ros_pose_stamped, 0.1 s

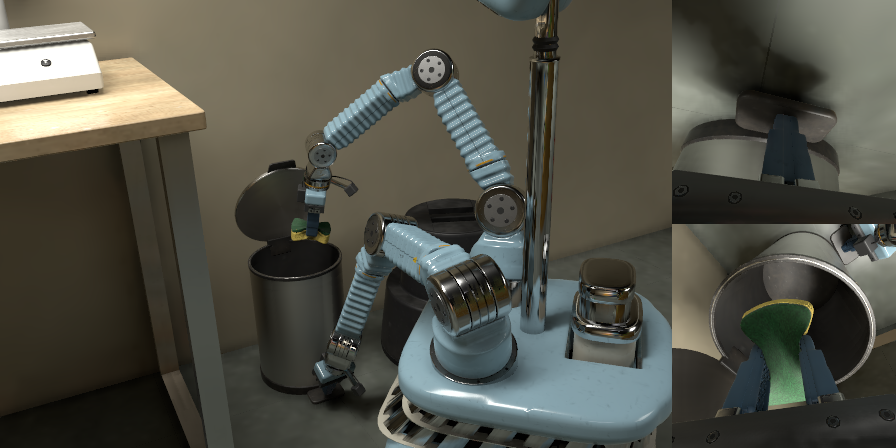R 547 -251 437, 22 -11 -97, -31 94 -17, 31. L 494 -141 32, 39 -32 -86, 64 77 0, 0. Camera -147 1288 1131, 35 -86 -38, -93 -35 -6
right_pose: {position: {x: 0.5472, y: -0.2508, z: 0.4374}, orientation: {x: -0.165, y: 0.978, z: -0.072, w: 0.101}}
right_gripper: {position: 0.0308}
left_pose: {position: {x: 0.4937, y: -0.1413, z: 0.0320}, orientation: {x: 0.326, y: 0.909, z: -0.090, w: 0.245}}
left_gripper: {position: 0.0000}

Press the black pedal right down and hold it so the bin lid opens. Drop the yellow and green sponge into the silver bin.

right_pose: {position: {x: 0.5755, y: -0.2352, z: 0.4035}, orientation: {x: -0.164, y: 0.976, z: -0.078, w: 0.117}}
right_gripper: {position: 0.0278}
left_pose: {position: {x: 0.4932, y: -0.1400, z: 0.0234}, orientation: {x: 0.326, y: 0.910, z: -0.088, w: 0.242}}
